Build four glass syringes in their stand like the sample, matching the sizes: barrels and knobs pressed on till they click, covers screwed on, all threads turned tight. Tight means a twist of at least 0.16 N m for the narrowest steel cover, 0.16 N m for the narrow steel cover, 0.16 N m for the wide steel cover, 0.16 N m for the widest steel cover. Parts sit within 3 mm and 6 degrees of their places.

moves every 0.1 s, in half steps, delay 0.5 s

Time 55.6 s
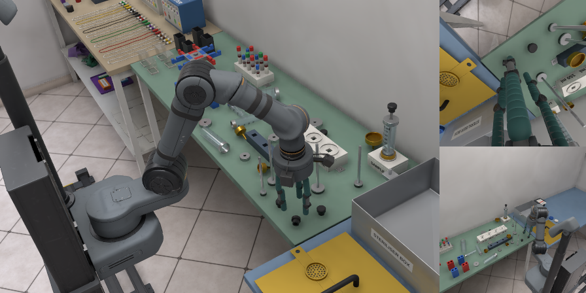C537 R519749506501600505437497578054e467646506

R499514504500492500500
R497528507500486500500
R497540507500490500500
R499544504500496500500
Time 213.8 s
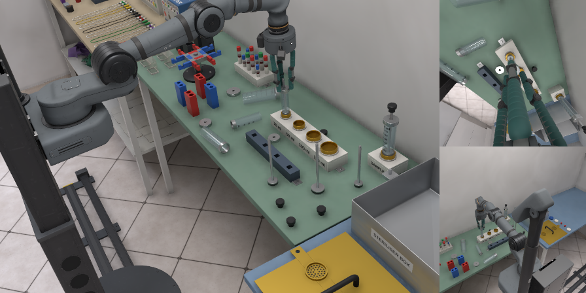C537 R523723622503600501577497564032e469645593

R500504500
R500508500499508502500
R502516501502548501500
R504526501502590501500e501518498
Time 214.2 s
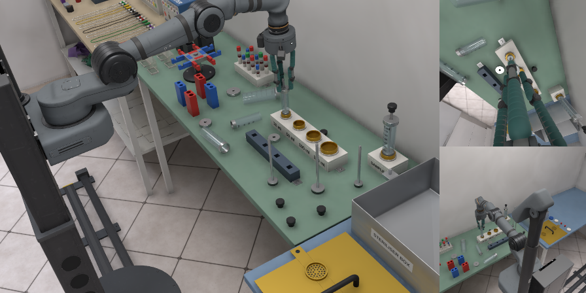C537 R523723622503600501577497564031e469645593

R506536502504612500500e506526496
R507544503504616501500e503528497
R507544503503616503500
R509542504503618503500
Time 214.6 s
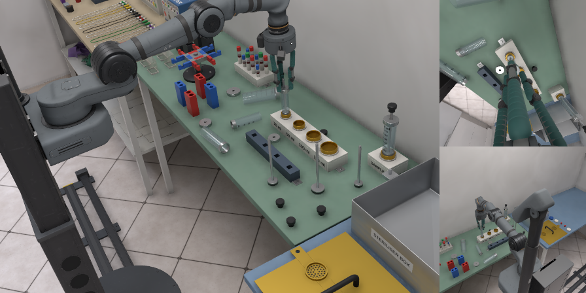C537 R523723621503600501578497563031e469646594

R507542503501616503500
R507542503503616503500e500520496
R507542503505616504500e501522492
R507542503506618502500e505522493
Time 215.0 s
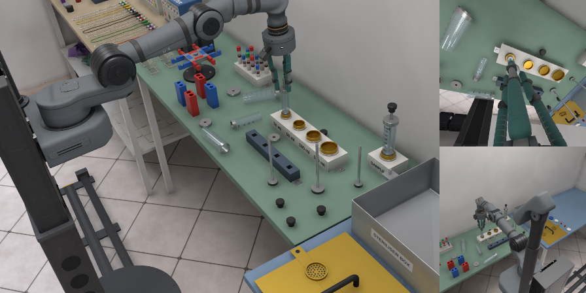C537 R524723622504600503599496484031e470648593

R507542505506616502500
R509542506506616502500
R511542504507616503500
R511542504506616502500e501530492
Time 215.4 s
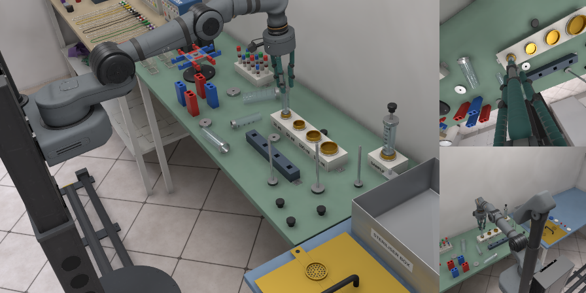C537 R524723622505600501562498422031e470648594

R511542504506618500500e506534490
R511542504504616500500e503536493
R511542504504616501500
R511542504504616501500e500526496
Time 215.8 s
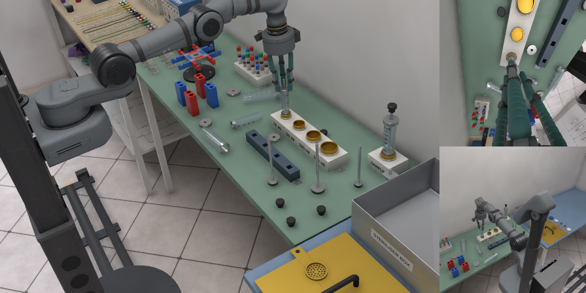C537 R523723621504600501481502402031e469649594

R509542504504618501500e500526494
R509542504506616502500e501524496
R509542504506616502500e502520494
R509542504506616502500
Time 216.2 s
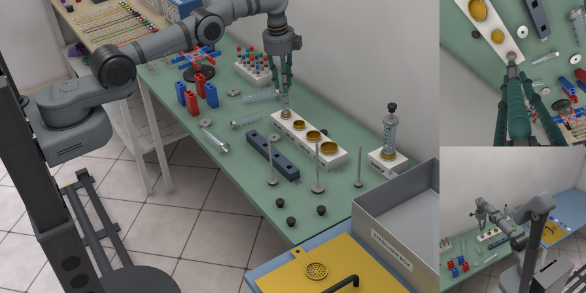C537 R523723621504600502414504449031e470651593

R509542504506616502500e502524494
R509542504504610501500e500524496
R509542504502570501500
R509542504502526501500
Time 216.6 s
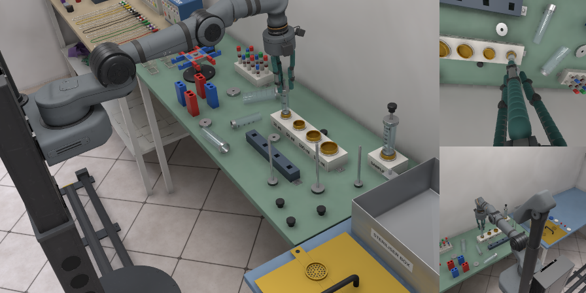C537 R523723621504600501405503531031e470652593

R509542504500508500500
hold
hold
R509544504501500498500
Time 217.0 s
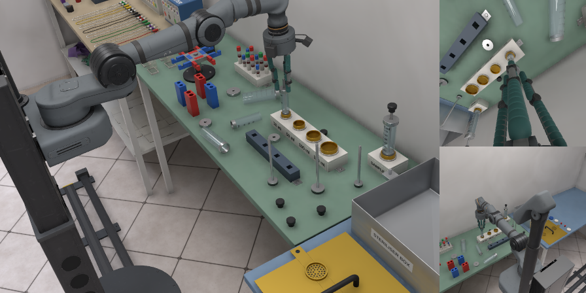C537 R523723621504600502459500591031e470652593

R510542502501498496500
R506532500501496498500
R503520499
R502514501497498501500
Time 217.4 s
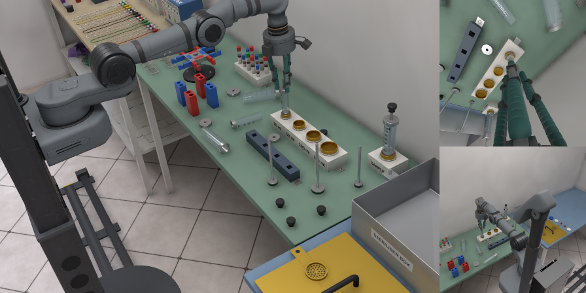C537 R523723622504600502469499595031e470652593

R501508498
hold
R501508498
hold
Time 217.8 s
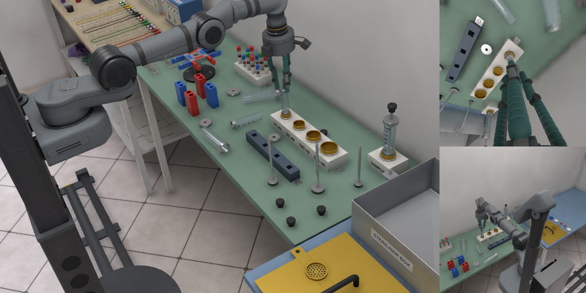C537 R523723621505600503468499595031e470653590

hold
R502508501498500499515
hold
hold
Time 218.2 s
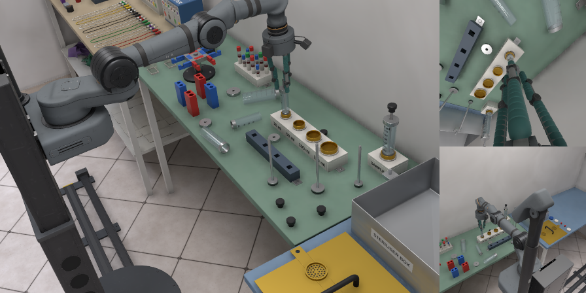C537 R523723622504600502467499594031e470652590

R501506498
hold
R501504498500500500500
hold
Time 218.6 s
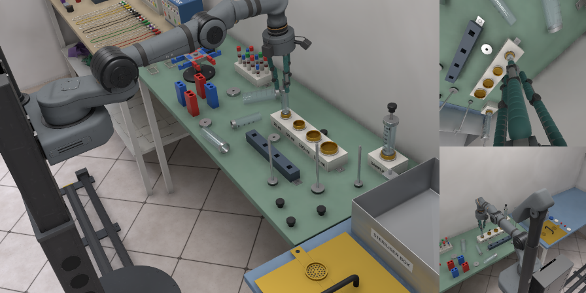C537 R523723622504600502467499594031e470652590

R502504501
hold
hold
R501468498
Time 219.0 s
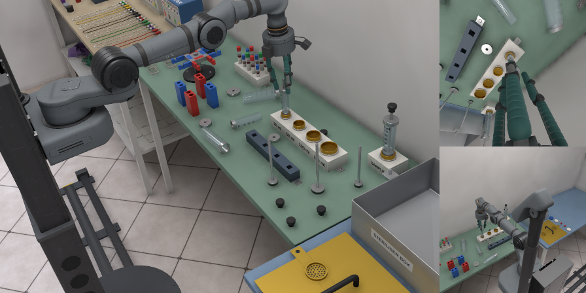C537 R523724621504600502467500594045e470653590

R499436497500498500500
R498424499501484498500
R498432499500468496500
R504446501498452493500
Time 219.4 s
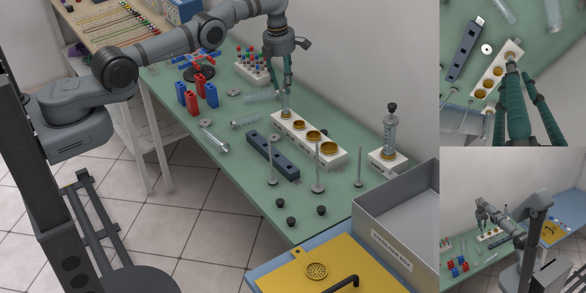C537 R523724622504600502467499594045e470653590

R510462506499440491500
R518478514500436489500
R526488517498436489500
R529502520496434488500
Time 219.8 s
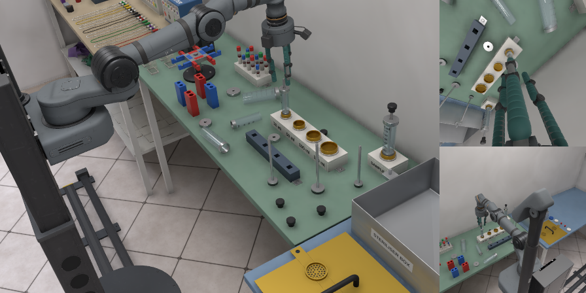C537 R523713621505600503463499593046e469645589

R529512520494434487500
R526520517494436487500
R523524513495436485500
R522528511493436484500e500520489
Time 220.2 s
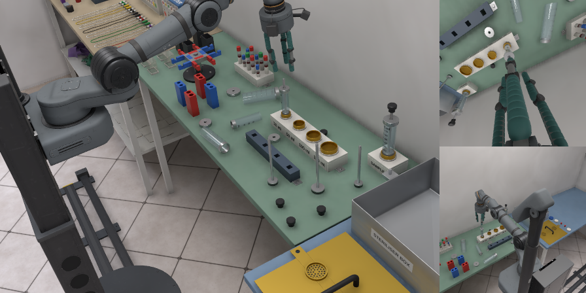C537 R526704623511599506424505565046e468638589

R520530510491436484500e498524489
R515532510491436484500
R513534510491440486500
R514544508494454489500
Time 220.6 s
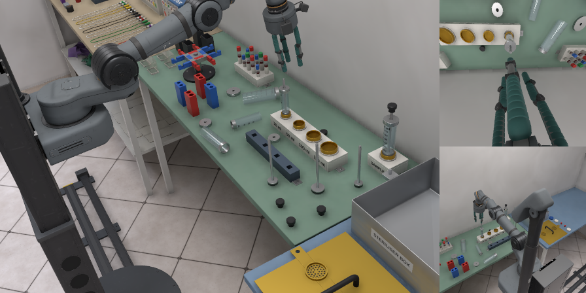C537 R531706627516598508405513527046e468640591

R513552510495470491500
R510560508498486495500
R509556506
R506534502
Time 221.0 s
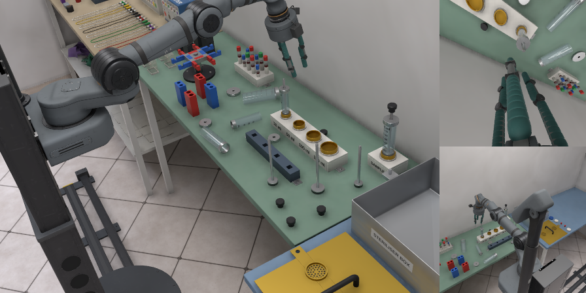C537 R535712629523597512406525479046e468644589

hold
hold
hold
R501500498
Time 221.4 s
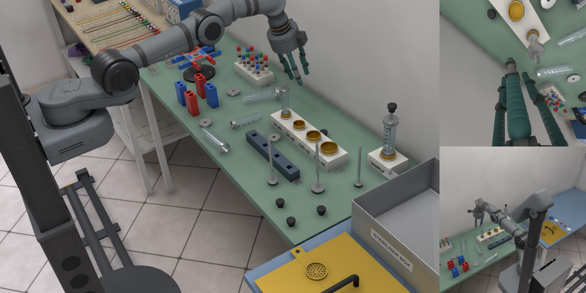C537 R537723631526596514416529455046e468650589

hold
hold
R500500500
hold
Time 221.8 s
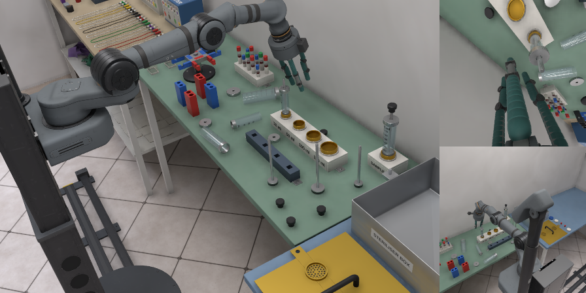C537 R538727631526595514416530455046e469653589

hold
B500496500
B500485500
B500469500
B500455500
B499447499
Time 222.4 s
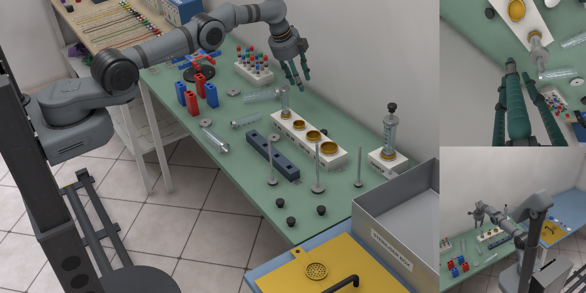C537 R538727631526595514416530455046e469653589

R502500494 B499446499
B500452500
B500465500
B500481500
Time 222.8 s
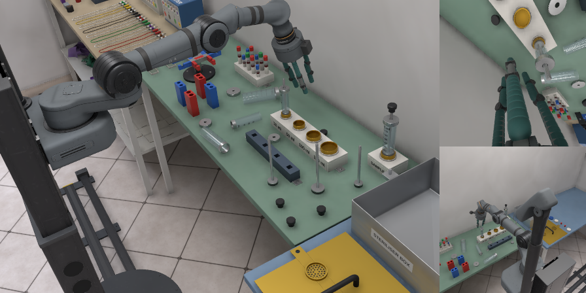C537 R542727624527595513416530455046e472653584

hold
hold
hold
hold
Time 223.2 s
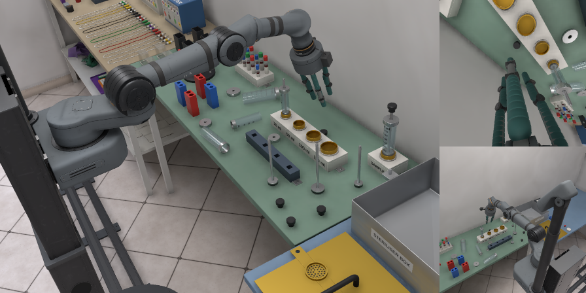C537 R553727603526595514415530456046e482653563

hold
hold
hold
hold
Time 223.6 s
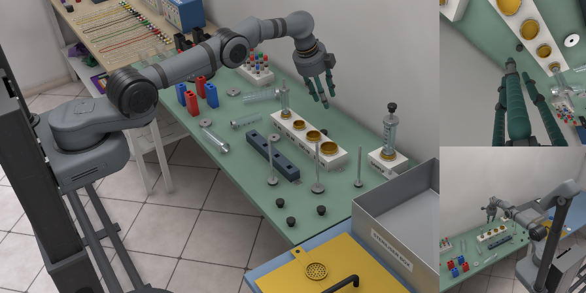C537 R553727602526595514416530455046e485653559

hold
hold
R500504500
R500516500e500516500
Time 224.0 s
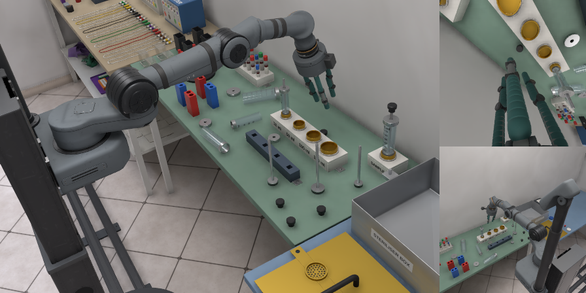C537 R554727601526595514416530456046e485653559

R500530500e500532500
R500544500e500544500
R500552500e500550500
R500558500e500552500
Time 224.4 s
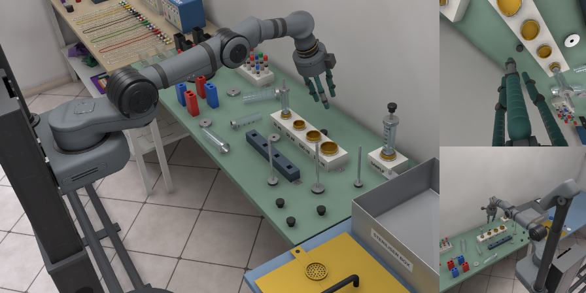C537 R554728601526595514416530456046e485653559

R500552500e500548500
R500544500e500546500
R500542500e500546500
R500542500e500542500
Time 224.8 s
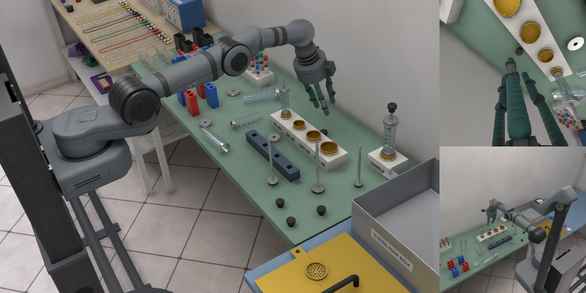C537 R554735601526595514416530456046e485659559

R500532500e500534500
R500516500e500520500
hold
hold
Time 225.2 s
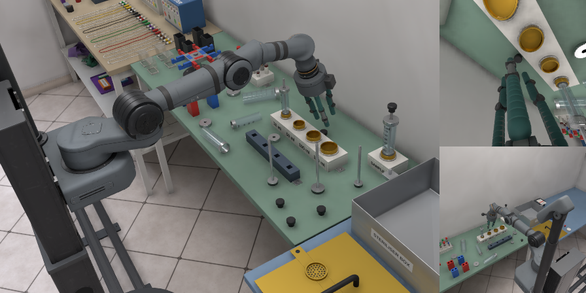C537 R554746601526595514416530456046e485670559

hold
hold
R499514502
R499524504
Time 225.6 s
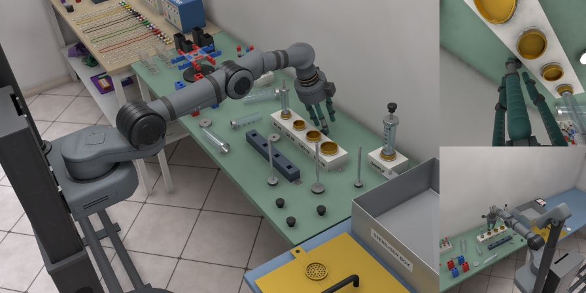C537 R554752601526595514416530456046e485677559

R502532505
R507532503
R506522502
hold
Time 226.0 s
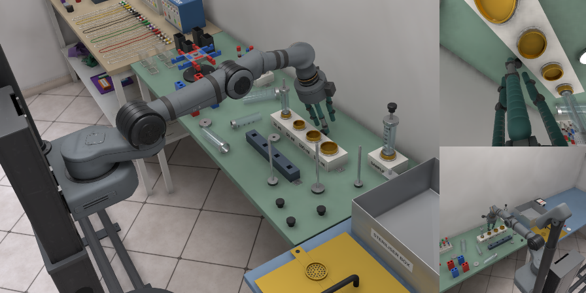C537 R554752601526595514416530456046e485677559

hold
hold
R500500500500500500474
hold
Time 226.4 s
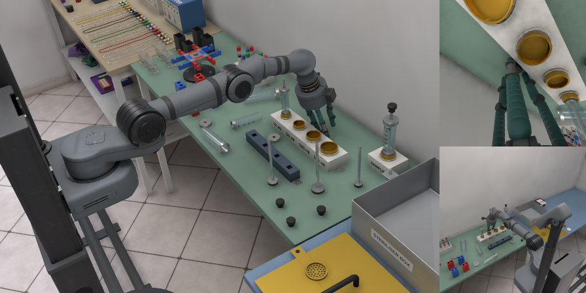C537 R554758602526596514415530455046e485681561

hold
hold
hold
hold
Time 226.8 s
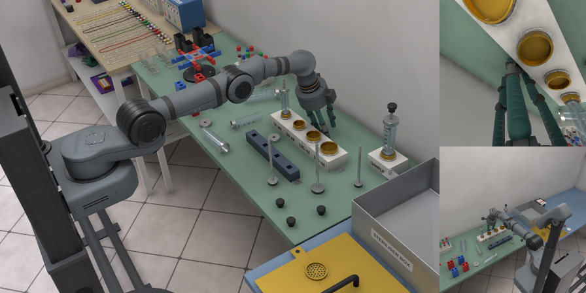C537 R554759602526595514416530456046e485682561

hold
hold
hold
hold
